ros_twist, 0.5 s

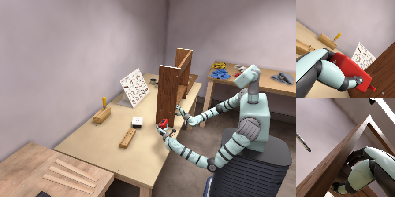R 629 -127 873, 99 4 -10, 10 0 99, 47, tips 13 10 104, 18 71 105, 4 68 105. L 626 121 877, 11 -99 0, -99 -11 0, 34, tips 26 -17 104, 16 -67 106, 3 -61 104. Base. Camera 277 1358 1787, 32 -82 -47, -92 -38 4

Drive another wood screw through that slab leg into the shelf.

right_twist: {linear: {x: -0.127, y: -0.041, z: -0.003}, angular: {x: 0.00, y: 0.00, z: 0.00}}
right_gripper: {position: 0.046}
right_thumb: {thumb_x: 0.000, thumb_y: 0.000, thumb_z: 0.000}
right_index: {index_x: 0.000, index_y: 0.000, index_z: 0.000}
right_middle: {middle_x: 0.000, middle_y: 0.000, middle_z: 0.000}
left_twist: {linear: {x: -0.114, y: 0.025, z: 0.080}, angular: {x: 0.00, y: 0.00, z: 0.00}}
left_gripper: {position: 0.019}
left_thumb: {thumb_x: 0.000, thumb_y: 0.000, thumb_z: 0.000}
left_index: {index_x: 0.000, index_y: 0.000, index_z: 0.000}
left_middle: {middle_x: 0.000, middle_y: 0.000, middle_z: 0.000}
cmd_vel: {linear: {x: 0.000, y: 0.000}, angular: {z: 0.000}}
